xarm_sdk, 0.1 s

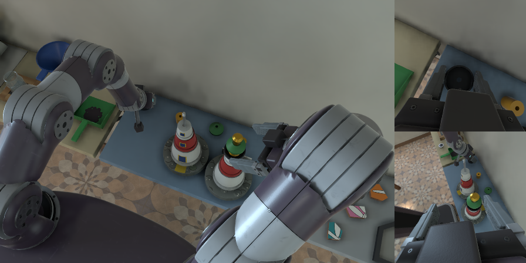R 388 -163 363, 13 72 -69, 98 -18 -1, 92. L 567 234 43, 50 16 -85, 30 -95 0, 56. Base. Camera 34 -185 1098, 42 17 -89, 39 -92 0
right.set_servo_cartesian([387.9, -162.7, 363.4, -179.5, -46.6, 79.1])
right.set_gripper_position(830)
left.set_servo_cartesian([567.5, 233.9, 43.2, -179.7, -31.4, 17.2])
left.set_gripper_position(507)
base.move(0.0, 0.0, 0.0)

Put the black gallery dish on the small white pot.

right.set_servo_cartesian([387.6, -163.0, 363.5, -179.6, -46.6, 79.1])
left.set_servo_cartesian([560.5, 219.6, 88.7, -179.7, -31.4, 13.3])
left.set_gripper_position(400)
base.move(0.2, -0.1, 0.0)
